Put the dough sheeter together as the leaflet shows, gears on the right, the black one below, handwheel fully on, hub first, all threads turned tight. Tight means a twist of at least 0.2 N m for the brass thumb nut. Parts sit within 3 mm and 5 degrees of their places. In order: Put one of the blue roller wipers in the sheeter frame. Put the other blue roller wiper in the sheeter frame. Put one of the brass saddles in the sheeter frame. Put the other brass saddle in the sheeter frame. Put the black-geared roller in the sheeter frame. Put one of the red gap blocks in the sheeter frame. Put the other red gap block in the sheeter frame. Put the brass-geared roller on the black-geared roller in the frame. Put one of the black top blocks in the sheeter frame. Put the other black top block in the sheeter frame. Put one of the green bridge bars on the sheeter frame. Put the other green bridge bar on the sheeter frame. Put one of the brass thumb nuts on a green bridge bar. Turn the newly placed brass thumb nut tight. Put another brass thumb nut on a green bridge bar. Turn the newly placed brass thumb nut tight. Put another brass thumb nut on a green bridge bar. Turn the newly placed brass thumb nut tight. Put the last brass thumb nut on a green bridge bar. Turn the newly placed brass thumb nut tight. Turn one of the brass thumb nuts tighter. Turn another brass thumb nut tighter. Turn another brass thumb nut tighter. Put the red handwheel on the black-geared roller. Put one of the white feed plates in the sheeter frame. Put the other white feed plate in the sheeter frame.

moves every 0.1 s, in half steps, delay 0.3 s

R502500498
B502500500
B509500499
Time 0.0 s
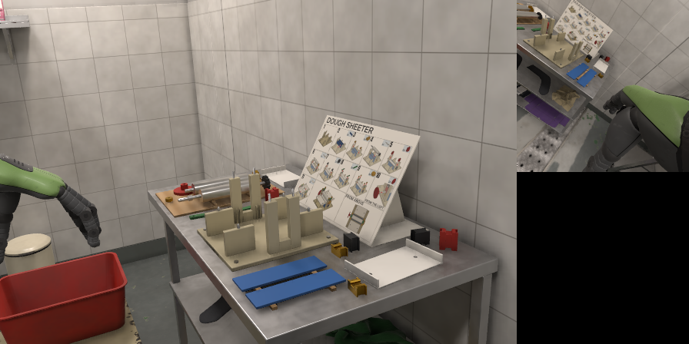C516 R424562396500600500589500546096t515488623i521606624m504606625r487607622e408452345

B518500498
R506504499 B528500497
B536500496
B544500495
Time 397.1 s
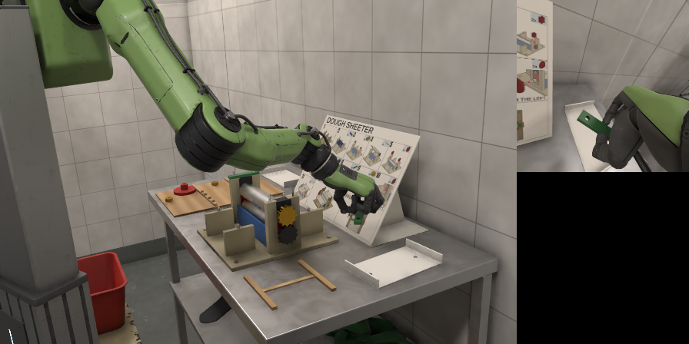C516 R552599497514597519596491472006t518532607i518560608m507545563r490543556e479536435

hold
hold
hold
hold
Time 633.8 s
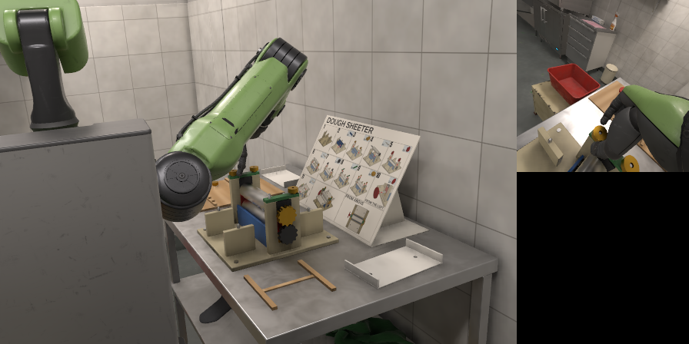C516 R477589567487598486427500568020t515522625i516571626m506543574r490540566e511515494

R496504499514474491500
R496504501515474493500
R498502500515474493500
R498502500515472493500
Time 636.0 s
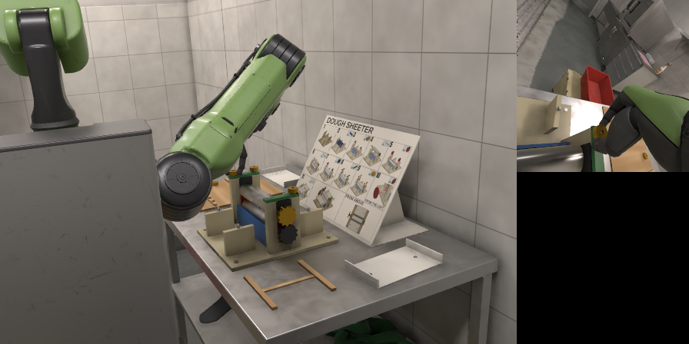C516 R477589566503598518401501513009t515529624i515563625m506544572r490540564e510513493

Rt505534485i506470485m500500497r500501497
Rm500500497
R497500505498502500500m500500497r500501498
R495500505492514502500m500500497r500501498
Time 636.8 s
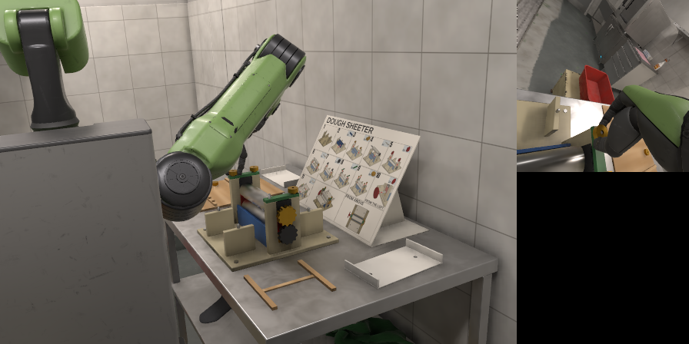C516 R477589566503599512403500522009t513529624i516562624m507544564r490542557e509513494

R495498507491518504500t509535484
R495498507490516502500
R495498507491516504500t512535484
R497498507491518504500
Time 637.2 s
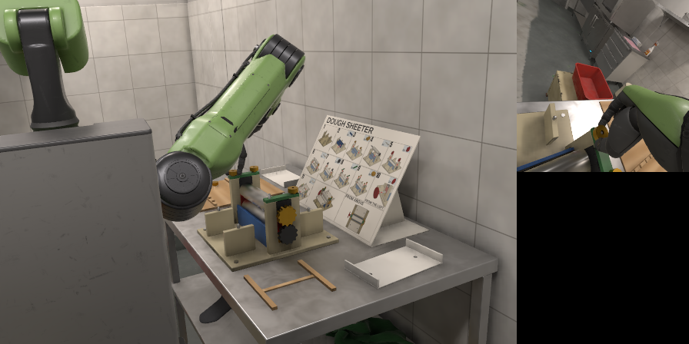C516 R477589566501600505406499534009t511530624i518562625m507545563r490543556e509513494

R497498507491518504500
R498500509491518504500
R498500509493518506500t515535484i503471485
R498498509493518506500
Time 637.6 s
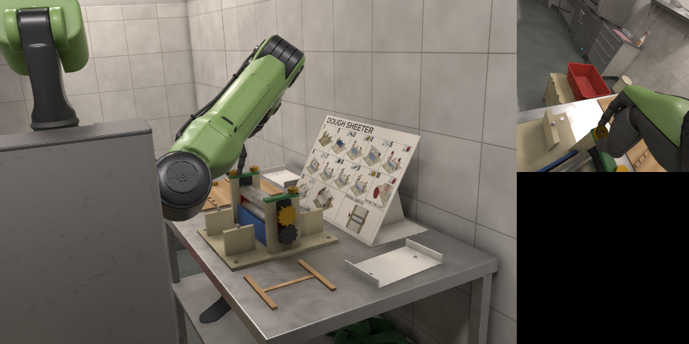C516 R477589566498600497412500547009t509530624i518562625m507545563r490543556e509513494

R498498509491518506500t518535484
R498500509491518506500
R497500507491518506500
R494500501491516506500t517535484i505473487
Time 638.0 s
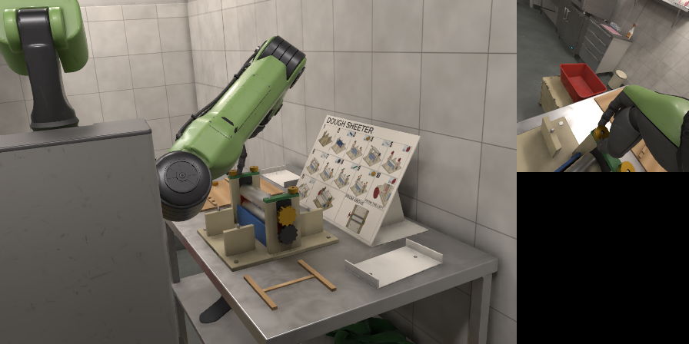C516 R477589567493599491418499558009t507530623i518562625m507545563r490543556e510514494

R494500501491516506500
hold
R492500500
hold
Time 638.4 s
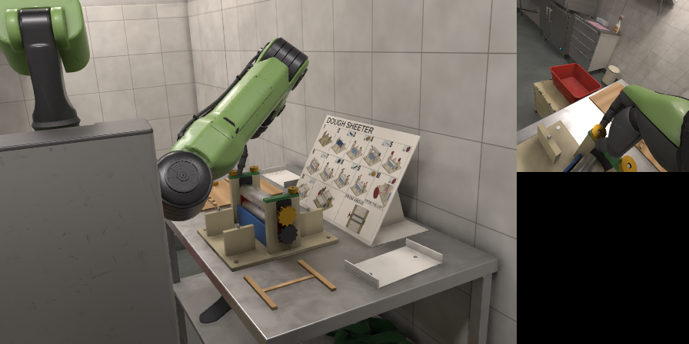C516 R478589568487598487426499567008t510531623i515561624m507545563r490543556e511515494

Rt518535484i505474488
R496500501500500500500
hold
Rt518534483i505472487
hold
Rt515529487i504476489
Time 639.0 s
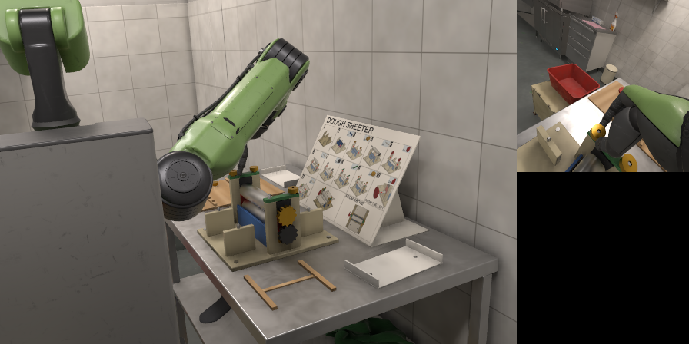C516 R478589568486598486427499568007t511531624i516562624m507545563r490543556e511515494

R489500498t507513497i502489497
R489500498498502500500t500499500i501500500
R489500498t501498500i501502500
Rt502498500i501503500
Rt502498500i500503500
Rt503494500i500507500m500499504r500499504
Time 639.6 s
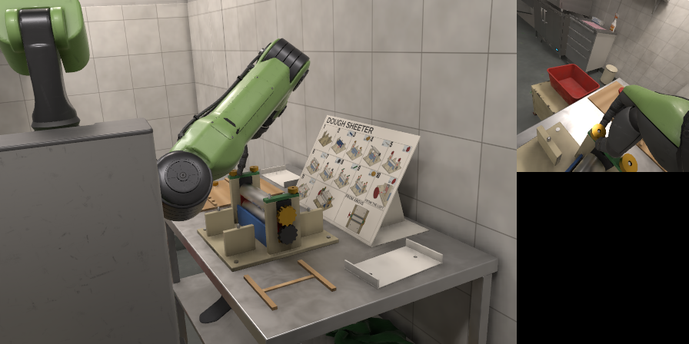C516 R478589568486598486427499568009t510530624i516563625m507545563r490543556e512515494

Rt504494500i499505500m500499506r500498506
Rm500500506r500498506
Rt502499500m500500506r500499505
Rm500500505r500500504
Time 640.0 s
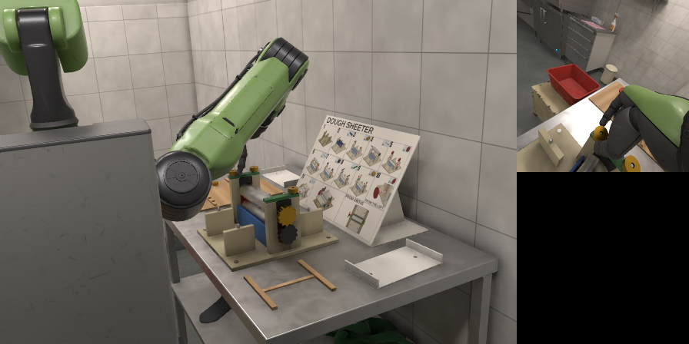C516 R477589567486598486427499569016t511525624i516567625m507545563r490542557e511515494

Rt500501501m500499504
hold
Rt500501500
Ri499501501
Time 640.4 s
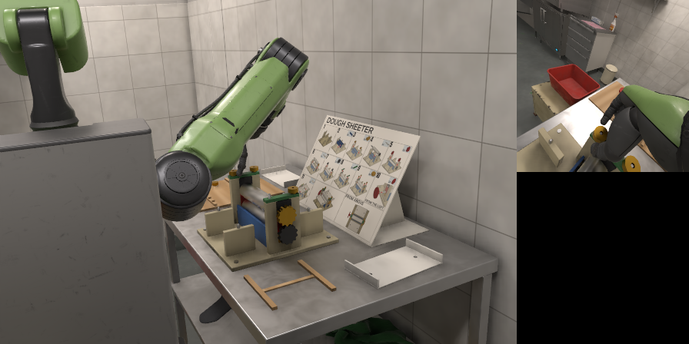C516 R477589567486598486427499569021t515521624i516570625m507544572r490540564e511515494

R497500505
hold
hold
R499502504
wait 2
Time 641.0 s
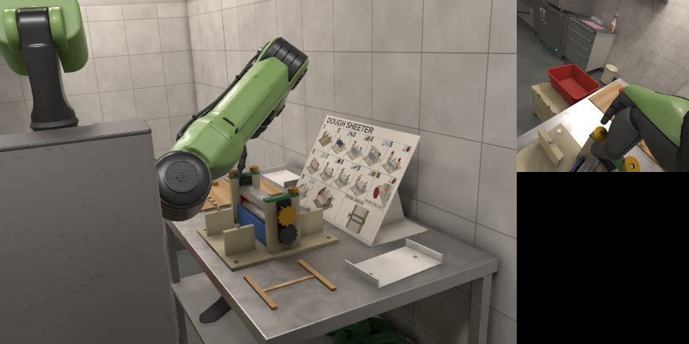C516 R477588567486598486427499569020t515522624i515572626m507543574r490541566e511515494

R498504500505488497500
R498504498513478493500
R498502498514474491500
R498502500514472491500
R496504501514472491500
R496504499515474493500
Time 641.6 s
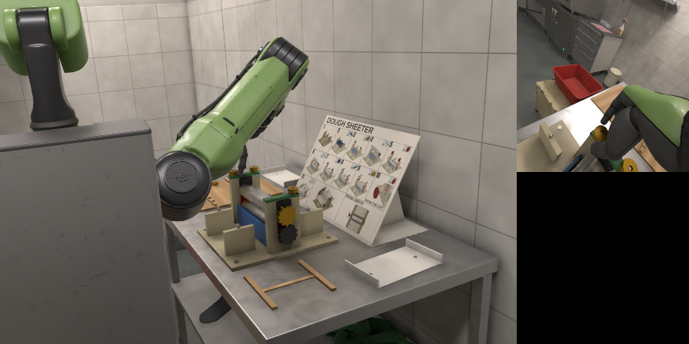C516 R477589567490599491420498560020t515522624i515572626m507543574r490541566e511514493

R498502500515474493500
R498502500515472493500
R496502501515472493500
R497502503515474493500
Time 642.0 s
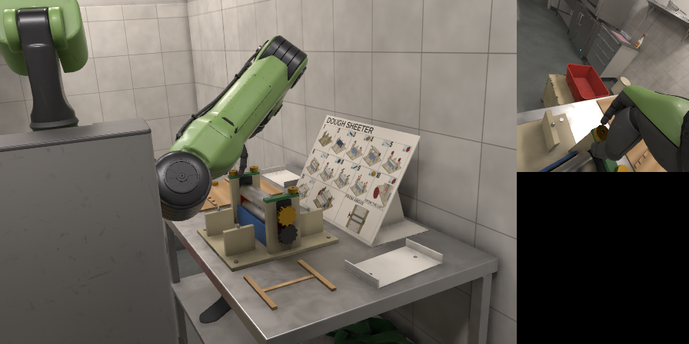C516 R477589566498600501409497542020t515522624i515572626m507543574r490541566e511514493

R497502503515474493500
R496502501513474493500
R497502503507484496500
hold
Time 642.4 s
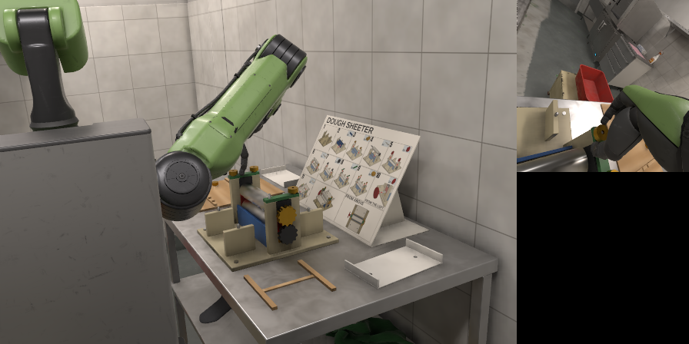C516 R477589566502599514402499520020t515522624i515572626m507543574r490541566e510513493

hold
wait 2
Rt500508500i501490500
Rt500511500i501486500
Rt500511500i500493499
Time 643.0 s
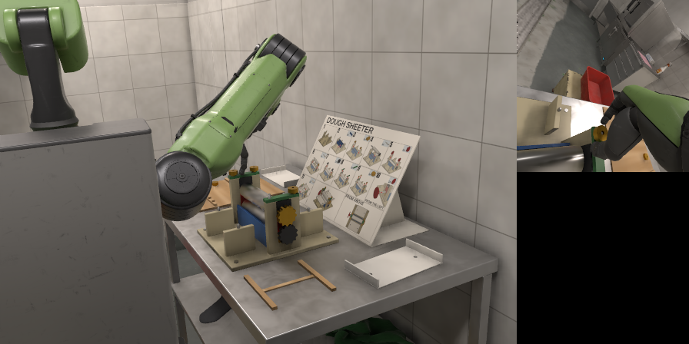C516 R477589566503598518401501513020t515522624i515572626m507543574r490541566e510513493

Rt500501500i500497499
Rt502513496i503484495m500500499r500500499
Rt503526489i505472488m500500497r500500497
Rt504535484i507464482
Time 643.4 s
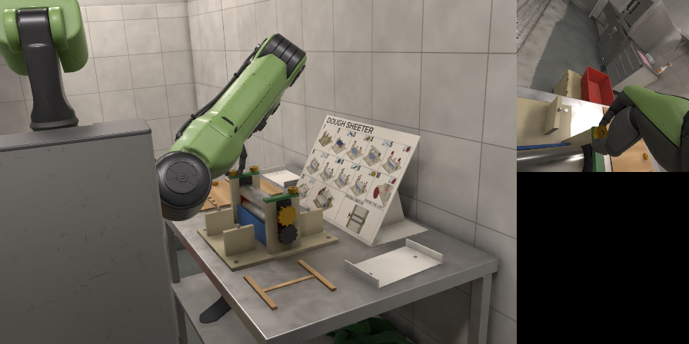C516 R477589566503598518401500513011t515528625i515564626m507543574r490541566e510513493

Rm500500497r500500497
Rt505535485m500500497r500500497
Rm500500497
Rt506535484m500500497r500500497
